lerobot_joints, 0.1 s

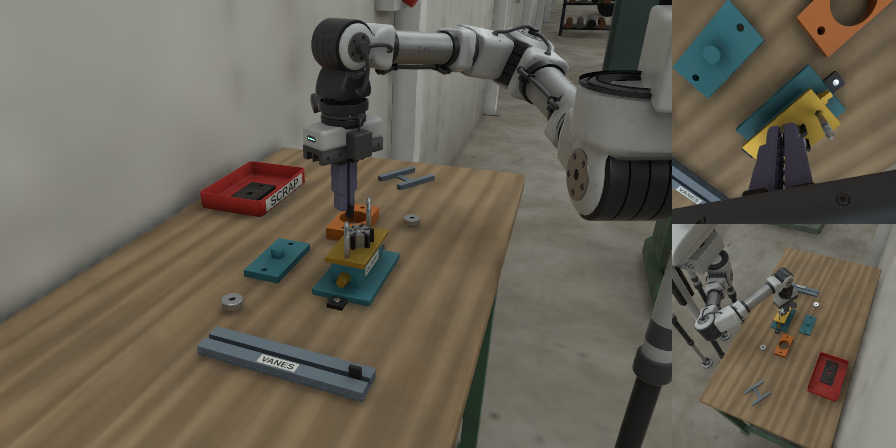R joints 69 100 -73 128 -71 97 -90, 598 -23 997, 0 1 -100, -49 -87 -1, 4. Torso joints 611. Base. Camera 321 667 1316, 35 -83 -43, -92 -38 -2
{"j1.pos": 69.5, "j2.pos": 100.0, "j3.pos": -72.9, "j4.pos": 127.6, "j5.pos": -71.3, "j6.pos": 96.7, "j7.pos": -89.9, "grip.pos": 3, "t1.pos": 611.4, "forward.pos": 0.0, "left.pos": 0.0, "turn_left.pos": 0.0}

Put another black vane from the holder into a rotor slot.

{"j1.pos": 69.4, "j2.pos": 99.6, "j3.pos": -73.9, "j4.pos": 128.1, "j5.pos": -72.4, "j6.pos": 96.3, "j7.pos": -89.8, "grip.pos": 0, "t1.pos": 611.4, "forward.pos": -0.1, "left.pos": 0.0, "turn_left.pos": 0.0}
